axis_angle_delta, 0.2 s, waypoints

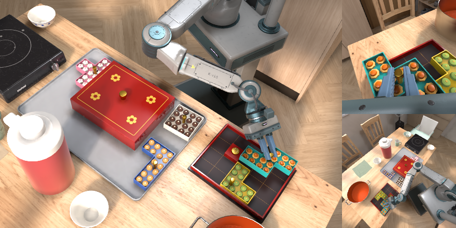R 263 587 98, 8 83 -56, 99 -10 -2, 15. Camera 918 879 1153, -35 -46 -82, -85 53 7

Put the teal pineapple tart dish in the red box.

position: 0.0 0.0 -0.3; rotation: 0.62 0.19 0.76 0.1; gripper: 0.0
